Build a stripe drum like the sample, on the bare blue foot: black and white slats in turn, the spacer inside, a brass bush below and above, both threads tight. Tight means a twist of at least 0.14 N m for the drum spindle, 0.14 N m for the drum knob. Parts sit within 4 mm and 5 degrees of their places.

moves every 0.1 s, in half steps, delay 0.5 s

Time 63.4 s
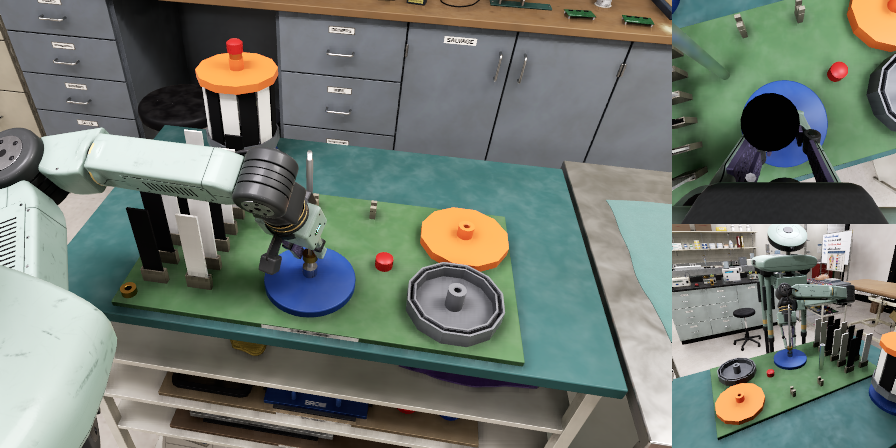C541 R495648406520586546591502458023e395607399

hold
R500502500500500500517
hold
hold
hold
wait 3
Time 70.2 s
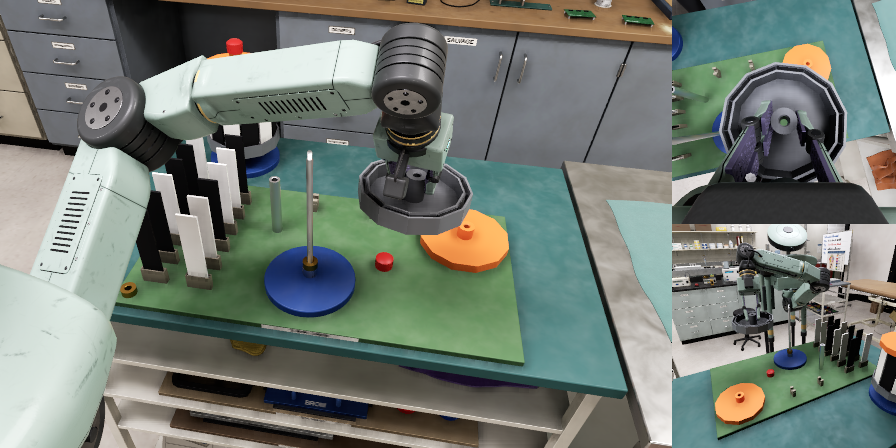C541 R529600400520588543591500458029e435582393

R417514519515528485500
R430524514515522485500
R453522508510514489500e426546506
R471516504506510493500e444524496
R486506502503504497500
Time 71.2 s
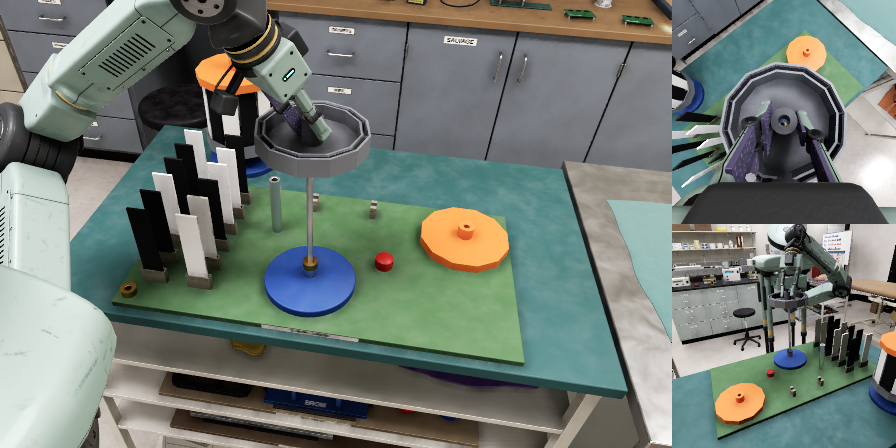C541 R494588406542584534562500422029e400594396

R500502500
R499506498
R499510498
R500518500
R500522500498500501500
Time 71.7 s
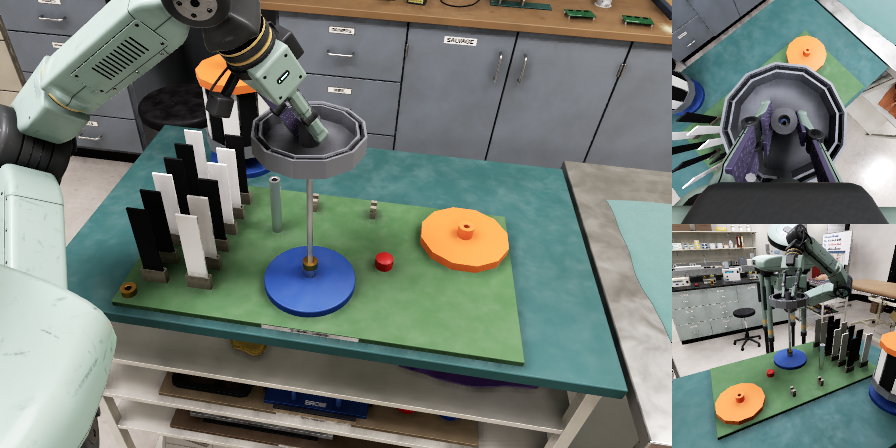C541 R494588406543584534562500422029e400595396

R500520500
R499512498
R499504498
R500500500
hold
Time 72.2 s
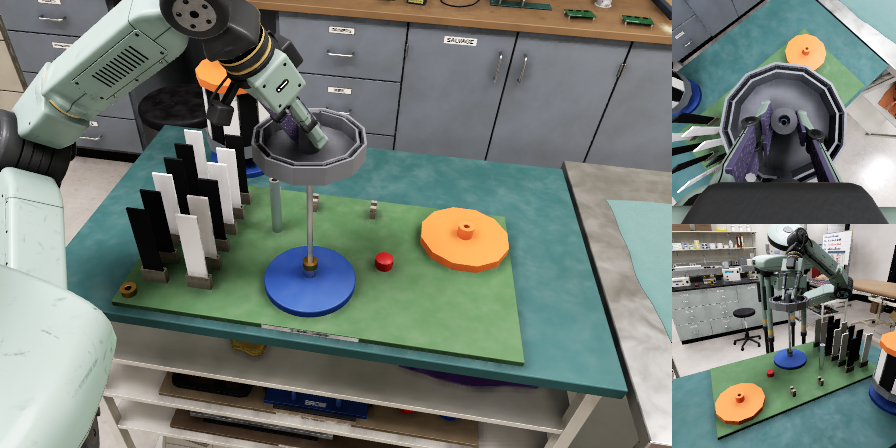C541 R494592406543584533562499422029e398597397

hold
hold
hold
R499498498
hold
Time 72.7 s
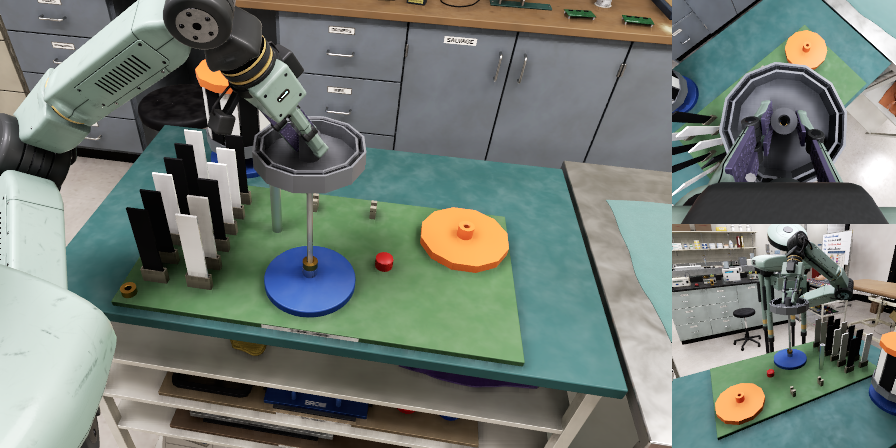C541 R494594406543584533562499421029e398598397

R499498498
R499498498
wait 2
R499508498e490502498
R499524498e480502494
R500546500e467508490
R500564500e471524498
R499574498e476538504
R499580498
R499580498
R499580498
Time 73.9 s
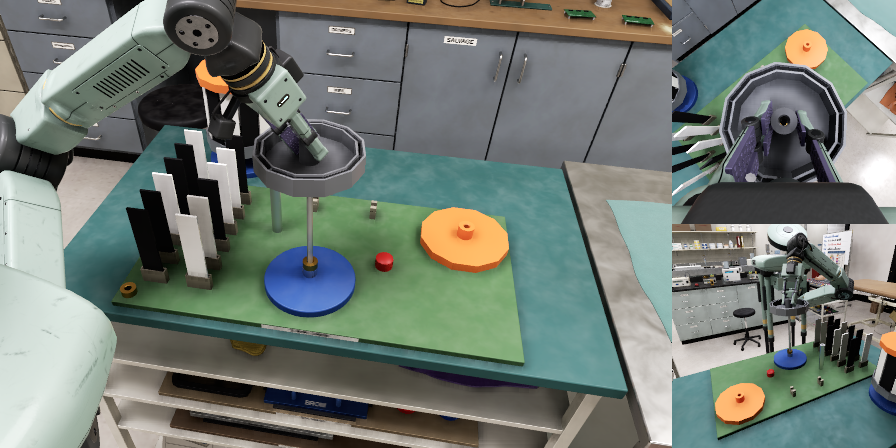C541 R494598406543584533562500422029e394599396

R499578498
R499582498
R499580498
R499574498
R499564498
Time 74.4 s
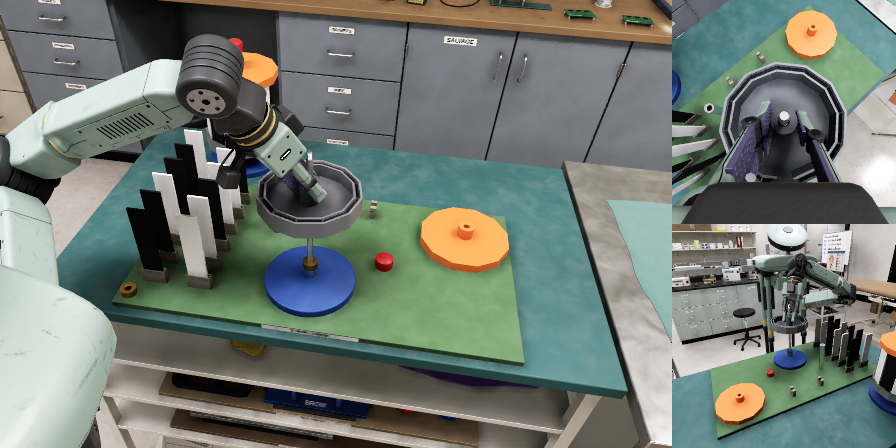C541 R494618406543584533562500422029e388610397

R499548498
R499530498
R499514498
hold
hold
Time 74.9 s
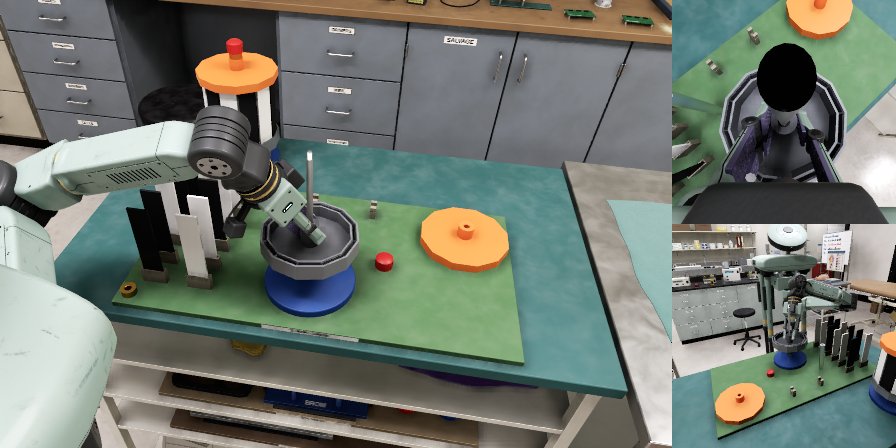C541 R494639406543584533562500422029e384621397

R500502500500500500517
Re505508502
hold
hold
R500498500
